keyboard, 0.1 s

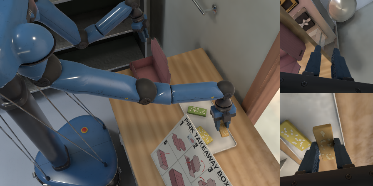R 333 1101 567, 13 97 -20, 97 -9 21, 33. L -5 1067 1095, 26 96 -12, 42 0 91, 25. Base. Camera 1178, -3 83 56, 100 3 0

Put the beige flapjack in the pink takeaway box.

R> a4 r1 w2 q1 x2
